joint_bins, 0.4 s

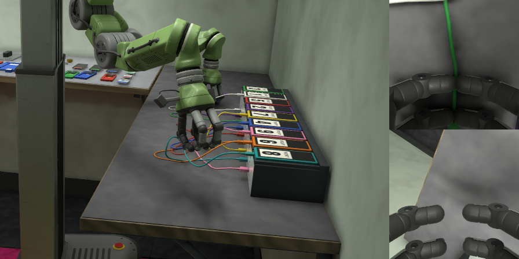R joints 60 -28 77 63 146 106 -23, 319 -604 129, 20 -35 -91, -30 86 -40, 15, tips 18 -16 130, 18 16 131, -18 16 131, -18 -15 130. L joints 7 -15 49 67 136 125 84, 465 243 -2, 0 0 -100, -71 71 0, 0, tips 18 8 131, 18 -6 131, -18 -7 131, -18 8 131. Torso joints 742. Base. Camera 144 -1638 523, 14 94 -31, 99 -12 8

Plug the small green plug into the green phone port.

128 128 128 128 128 128 128 32 128 128 128 128 128 128 128 128 128 128 128 128 128 126 133 129 124 134 124 1 128 127 127 128 130 126 128 131 126 128 125 126 128 128 128 128
